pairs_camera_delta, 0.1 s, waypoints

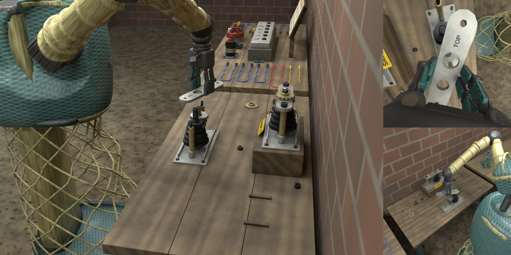R 39 -147 1571, 2 89 45, -75 -28 59, 52. Base. Camera 784, -3 -90 -44

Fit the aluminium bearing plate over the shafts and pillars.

position x=-7 y=+6 z=-21 rotation rx=-0.5 ry=-8.2 rz=-3.6 grip=-16 | base forward=+0 left=+0 turn_left=+0.0
